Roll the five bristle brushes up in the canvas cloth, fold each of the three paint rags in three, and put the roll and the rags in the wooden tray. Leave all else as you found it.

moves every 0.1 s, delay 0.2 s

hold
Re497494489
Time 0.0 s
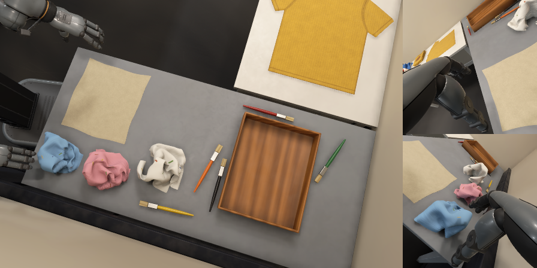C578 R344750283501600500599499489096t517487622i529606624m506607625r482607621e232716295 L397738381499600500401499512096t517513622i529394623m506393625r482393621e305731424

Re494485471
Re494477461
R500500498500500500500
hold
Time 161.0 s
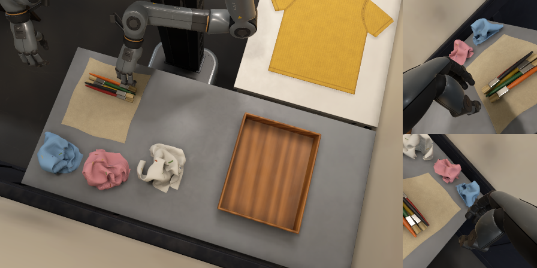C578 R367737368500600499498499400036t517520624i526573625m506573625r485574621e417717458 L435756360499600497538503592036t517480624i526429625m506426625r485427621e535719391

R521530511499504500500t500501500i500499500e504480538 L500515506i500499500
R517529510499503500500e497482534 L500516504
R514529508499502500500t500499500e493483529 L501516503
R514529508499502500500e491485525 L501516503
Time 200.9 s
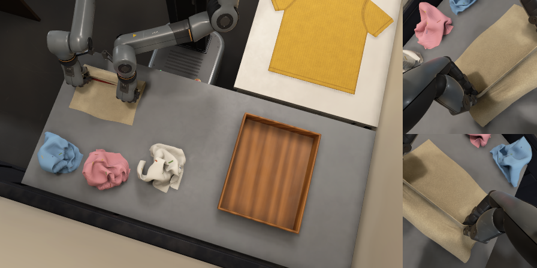C578 R388778364507594534482534408000t515539623i524549624m506550626r487548621e403721458 L432778351512594531534466588000t515467622i523457622m506454624r487452621e518713393

hold
R500501499501500500500 L500501499501500500500
R500502498502500500500 L500502498502500499500
R499503496503500500500 L499503496503500499500
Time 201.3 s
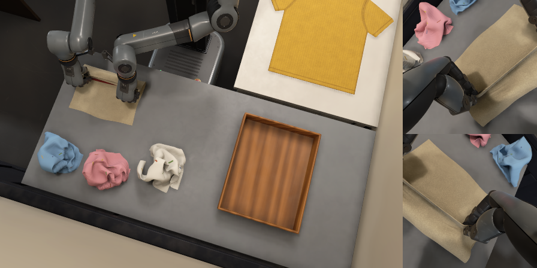C578 R388778364507594534482535408000t515539623i524549624m506550626r487548621e403721458 L432778351512594531534466588000t515467622i523457622m506454624r487452621e518713393

R498504495504500499500 L498504494504500499500
R498505495504500499500 L498505494505500498500
R498505494504500499500e491496488 L498505495504500498500
R499505496504500499500e491496489 L499505496503500498500
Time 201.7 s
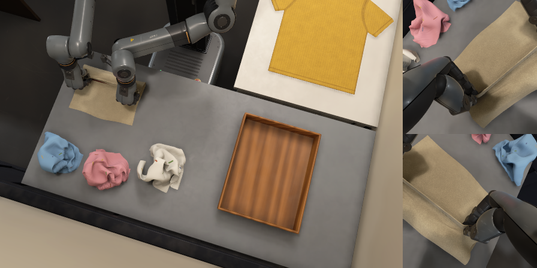C578 R388780362508592538482539410000t515539623i524549624m506550626r487548621e403721454 L431780349514592537533461586000t515467622i523457622m506454624r487452621e515712391

R499506497503500499500 L500506497503500499500
R499506497503500500500 L500506497503500499500
R499506498503500500500 L500506497502500499500
R500505498 L500505497501500499500
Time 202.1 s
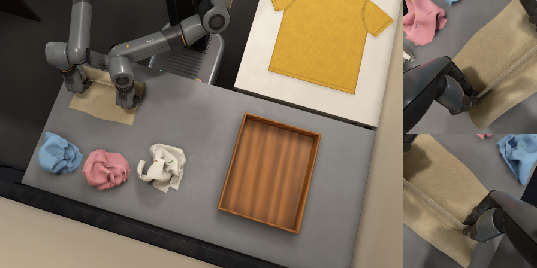C578 R387782361509590543483544412000t515539623i524549624m506550626r487548621e400719450 L431783348516590542533455583000t515467622i523457622m506454624r487452621e511710390

R500504499501500499500 L500504498501500500500
L500501500501500500500
L500500500
hold
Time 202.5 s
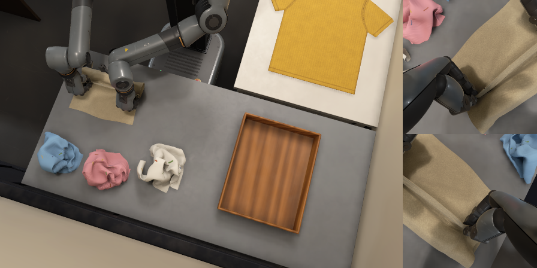C578 R387784360509588546483547413000t515539623i524549624m506550626r487548621e400719447 L431784347517589543532453582000t515467622i523457622m506454624r487452621e509709389

hold
hold
hold
hold
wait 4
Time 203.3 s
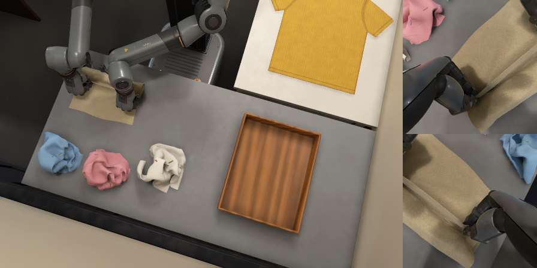C578 R387784360510588546483547413000t515539623i524549624m506550626r487548621e400719447 L431784347517588544532453582000t515467622i523457622m506454624r487452621e508709389

hold
hold
hold
hold
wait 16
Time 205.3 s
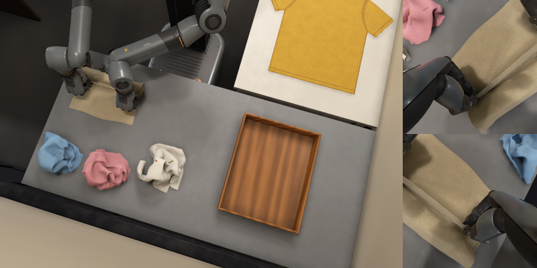C578 R387784360509588546483547413000t515539623i524549624m506550626r487548621e400719447 L431784347517588544532453582000t515467622i523457622m506454624r487452621e508709389

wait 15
Rt504523490i499486494m500491495r500501500 Lt504483494i499508496m500505496r500499500
R500499499t503510495i500497498m500501497r499508500 Lt503491498i501494502m500495499r499492501
R499499499501500500500t502494499i501512500m500511498r499514501 L500499499t502502501i502482503m500484501r499486501
R499499499t502487500i502518501m500517499r499515500 L500498499501500500500t502508502i502478502m500483500r499485500
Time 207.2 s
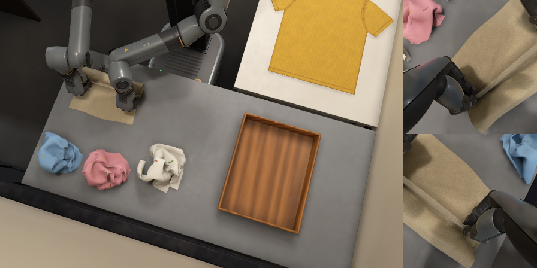C578 R387784360509588546483547413000t515539623i524549625m506550626r487548621e400719447 L431784347517588544532453582000t515467622i523457622m506454624r487452621e508709389

R500498498501500500500t502486501i502520500m500516500r499509499 L500498499t502511502i502480501m500485500r499491499
R500498498501500500500t500490501i501511499m500509500r499508499 L499498499501500499500t501507501i501489500r499492499
R500498499501500500500t500497500i500503499m500503500 L499498499501500499500t500502500
R500498499501500500500r500503500 L499498499
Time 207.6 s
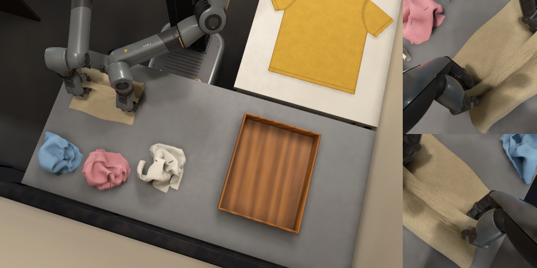C578 R387783359509588547483548414019t517529623i525565625m506565624r486563621e399718445 L431784347517588545532452582020t517472623i525436625m506436624r486437621e508709389

R500498499501500500500 L500498499501500500500i500501500
R500498499t500500501 L500498498i500501500
hold
R500499499501500500500 L500499500
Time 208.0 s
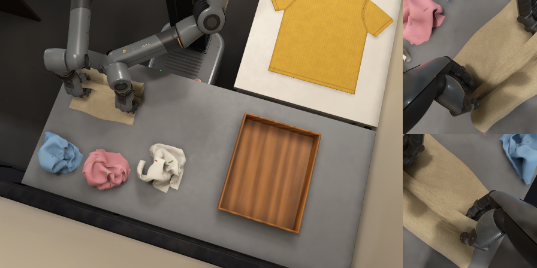C578 R387783359509587548483549415026t517526623i525568624m506568624r486568621e399718444 L430783346518587546532451581026t517474623i525432625m506432624r486432621e507708388

L500499500
R500499500
hold
hold
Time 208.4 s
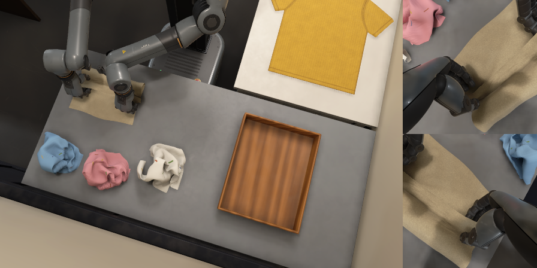C578 R387782359509586549483550415026t517526624i525568624m506568624r486568621e399718443 L430783346518587546532451581025t517474623i525433625m506432624r486432621e507708388

R500498500499500500500t500497500i500503501m500503501r500503500 L500498500t500503500i500496500m500497500r500497500
R500496500t500491500i501508501m500508501r499509500 L500496500t500509500i501491500m500491500r499491500
R500493499499500500500t500486499i501513500m500513500r499513500 L500493500499500500500t500514500i501486500m500486500r499487500
R500491499498500500500t500483500i502516500m500516500r499517500 L500491500498500500500t500517500i502484500m500483500r499484500
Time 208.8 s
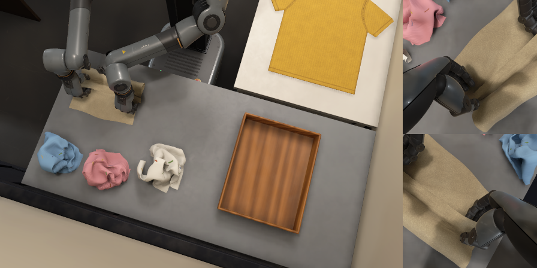C578 R387781359510587549483550415029t517524624i526569625m506570625r485569621e399718444 L430782346518587546532451581029t517476623i526431625m506431624r485430621e507708388

R500490500497500501500t500486500i501514500m500514500r499514500 L500490500497500501500t500514500i501487500m500487500r499487500
R500490502495500501500 L500490502496500502500
R501491504491500502500 L500491505492500503500
R503492507488500503500 L501492508488500505500
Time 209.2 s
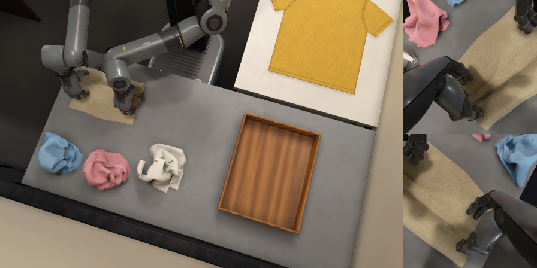C578 R387778358509589545483546413065t517506624i527587625m506588625r484588621e399718445 L430778346517589543532454583065t517494623i527413625m506412624r484413621e509708388

R504493510485500503500 L501492511486500506500
R504493511484500503500 L502493512485500506500
R504493511484500503500 L501493512484500506500
R504493510483499503500 L500494511484500506500
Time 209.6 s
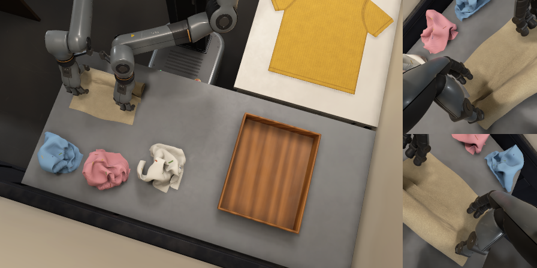C578 R388774361505596527481527406069t517504624i527589625m506590625r484590621e401721457 L430775348510596526534473590068t516496623i527411625m506411624r484411621e517712392

R503495510483499504500 L500495511485501506500
R503497510484500504500 L501497510485501506500e517504509
R504500509484500503500 L501500510484500507500e516503509
R503502508483500503500 L502502509484500507500
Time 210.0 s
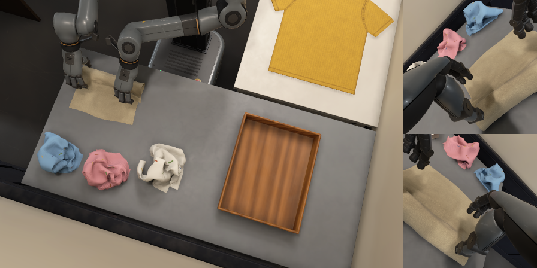C578 R389772365500600502481502402069t517504624i527589625m506590625r484590621e406721474 L430772352501600502536498593068t516496623i527411625m506411624r484411621e525716398

R502503507483500503500e511494526 L501503508485500506500
R502503507485500503500e507493523 L501504507486500506500
R501503506488500502500e506495516 L500503506488500505500
R501503504491500502500e506496510 L500502504492500503500
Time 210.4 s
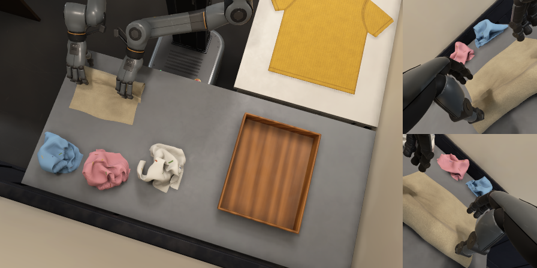C578 R390772367495597477481476405069t517504624i527589625m506590625r484590621e412719486 L430773355491597478535524591068t516496623i527411625m506411624r484411621e531717402

R501502502e504498505 L500502502496500501500
R501500500499500500500e501500501
hold
R500500500
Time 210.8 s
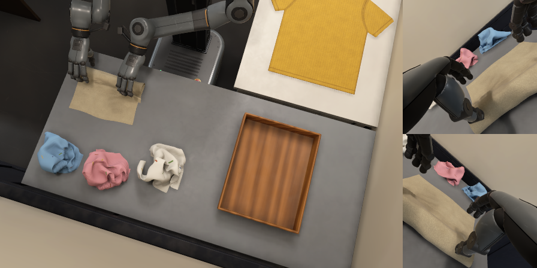C578 R390773368493594466482466408069t517504624i527589625m506590625r484590621e414717492 L430773356488594468534535588068t516496623i527411625m506411624r484411621e532718404

hold
R501502500501500498500 L499501500503500501500
R502503499503500495500 L498503501505500503500
R503505499506500492500 L497506501509500504500
R503507499507500490500 L496508501512500505500
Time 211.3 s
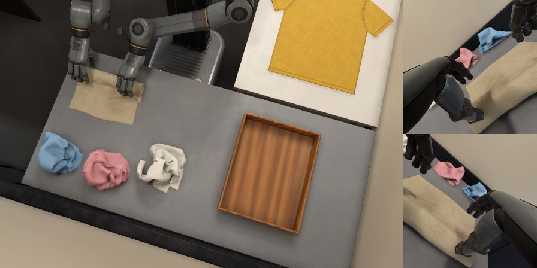C578 R390773368494594467481466408069t517504624i527589625m506590625r484590621e414717491 L430773356487594469534533588068t517496623i527411625m506411624r484411621e532718404

R503508498507500489500 L495508501512500505500
R504509498507500489500 L495508501511500505500
R503508499506500491500 L496508501509500504500
R502508500505501495500 L498509501507500502500
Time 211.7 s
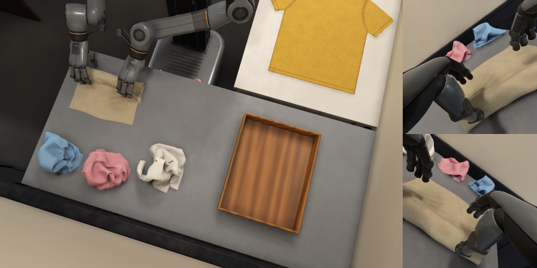C578 R392776368508597476477478405069t517504624i527589625m506590625r484590621e405717489 L428777358481597484532521592068t517496623i527411625m506411624r484411621e532718405

R501509500504501498500 L500509500504500500500
R501509500502500499500 L500509499503500500500
R500509500502500499500 L500509499502500500500
R499509500502500499500 L500509500502500499500
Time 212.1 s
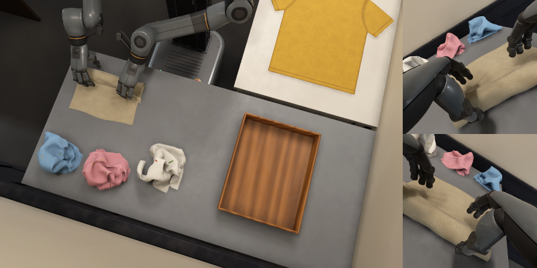C578 R394780368516597484475488404069t517504624i527589625m506590625r484590621e401717486 L427781358477597495531512594068t517496623i527411625m506411624r484411621e532718405

R500507500 L500507501
R500505501501500500500 L500504500501500500500
L501502500
hold
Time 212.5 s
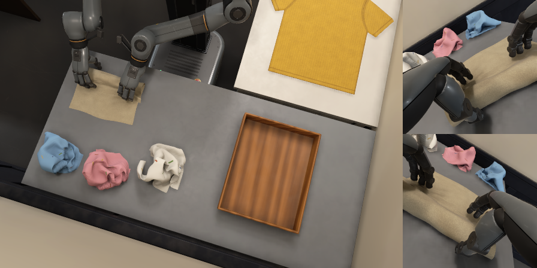C578 R393784368518597486475491404069t517504624i527589625m506590625r484590621e400717484 L427784358478597498531509595068t517496623i527411625m506411624r484411621e530718405

hold
hold
Rt500502500i500499500m500497500r500497500 Lt500496500i500503500m500503500r500503500
Rt500507500i499493500m500492500r501491500 Lt500490500i499508500m500508500r501508500
Rt500511500i499490500m500488500r501488500 Lt500487500i499512500m500512500r501512500
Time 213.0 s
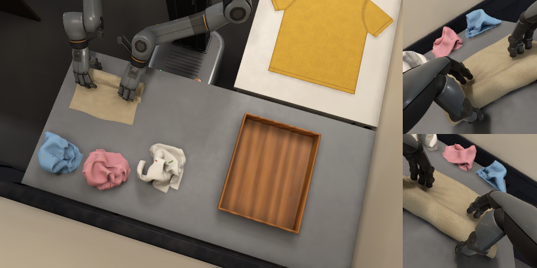C578 R394784368518598487475491403069t517504624i527589625m506590625r484590621e400717484 L427785358478597498531509595068t517496623i527411625m506411624r484411621e530718405

Rt500510500i499490500m500488500r501489500 Lt500499500i500503500m500504500r501506500
Rt500509500i500496500m500494500r500495500 Lt501496500i500502500r500505500
Rt500502500i500495500m500497500r500497500 Lt501491500i500504500m500501500r500504500
Rt500503500 Lt501488499i500506500m500503500
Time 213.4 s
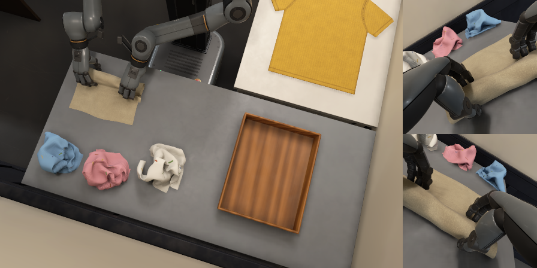C578 R394784368518598487475491404047t517514624i526579625m506577625r485577621e400717484 L427785358478597498531509595051t517487623i527420625m506420624r485421621e530718405

Rt500500499i500498499m500498499r500496500 Lt500490499i500506500m500504500r500503500
Rt500506499i500497499m500496499r501493500 Lt500492499i500506499m500505500r500505500
Rt500510498i500495499m500495499 Lm500505499r500505500
R500501500t501511499i500495500 Lt500498500m500504500r500505500
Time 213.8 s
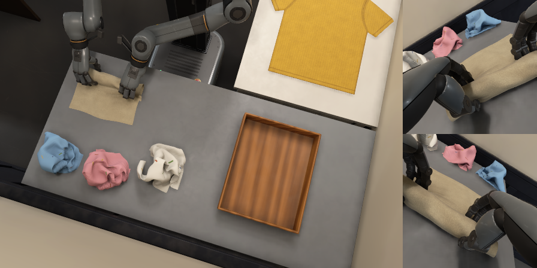C578 R394784368518598487475491404042t517516624i526575625m506575624r485575621e400717484 L427785358478597498531509595036t517477623i526426625m506422624r485425621e530718405

Rt501508499r500498500 Lt500497500m500503500r500504500
Rt501505500m500497500 Lt500498500r500504500
Rm500496500 Lt500499500
Rt501502500 Li500501500r500504500
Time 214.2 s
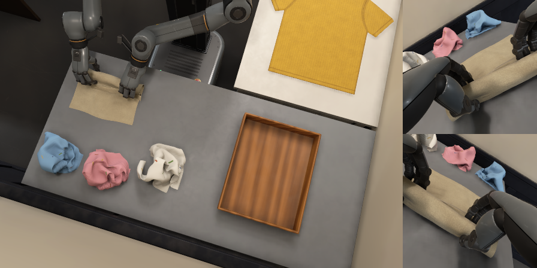C578 R393784368517598486475491404034t516521623i526570624m506573624r485572621e400717484 L427784358477597498531509595033t516477623i526428624m506426624r485429621e530718405

Lt501499500
Rt501502500
Rt501501500i500501500 Lt501500500
hold
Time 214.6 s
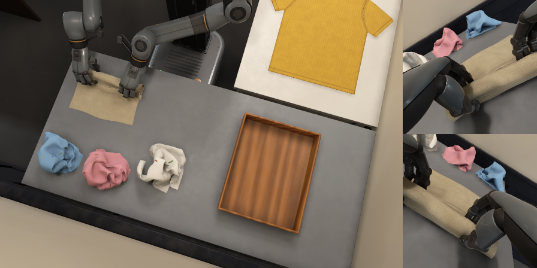C578 R393784368517598486475490404034t516520623i526570624m506572625r485572621e400717484 L427784358478597498531509594033t517477623i526428624m506427624r485431621e530718404

hold
Lt500499500
R501502500503500499500 L500502500503500499500
R500502499506500498500 L499501499505500498500
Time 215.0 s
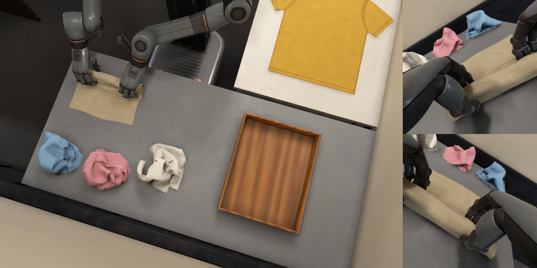C578 R393784368517598486475490404035t516520623i526571624m506572625r485572621e400717484 L427784358478597498531509594034t517478624i526429624m506427624r485431621e530718404

R499501498509500497500 L499500497509499497500t500499500e496496490
R499500497512500496500t501501500 L498499496511499497500
R499499496513500496500 L498498496512500497500
R499499496513500496500 L498497496513500496500i500499501
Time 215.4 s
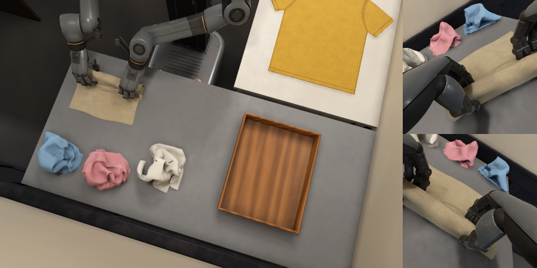C578 R393783367520598495476500403035t517519624i526571624m506571625r485572621e398717481 L427784358481598507531499595034t517479624i526429624m506428624r486431622e529718402

R499498497513501496500t500502500 L499497496513500496500
R499498497513501496500 L499497496512500496500
R498498496513500496500 L499497496512500496500i500501500
R498498495512500496500 L499497496512500496500r500502499
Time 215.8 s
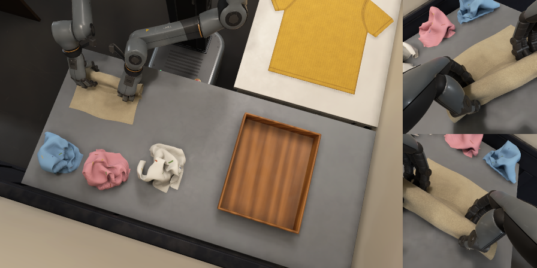C578 R393782367526596514476520405035t517519624i526571624m506570625r485571621e393717473 L426783357486596526531479593034t517478624i526428625m506428624r486432622e526716397

R498498496512500496500 L499497495512500496500
R499498496512500496500 L499498496512500496500m500501500
R499498496513500497500 L499498496512500496500
R499498496513500497500 L499498496513499496500r500499500
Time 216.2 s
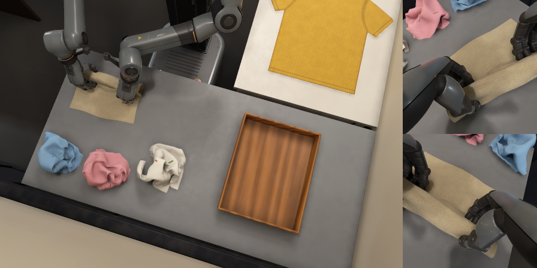C578 R393782366531589532478539411034t517520624i526571624m506570625r485571621e389717463 L426782356491590543529461587034t517478624i526429625m506428624r486433621e521713392

R499498496512500496500 L500499495513499496500t500498500
R499498496512500496500t500499500i500503500m500505500r500503500 L499499496512500497500
R499498496512500497500i500504500r500504500 L499498496512500497500
R499499497511500497500 L499498496511500496500i500501500m500501500
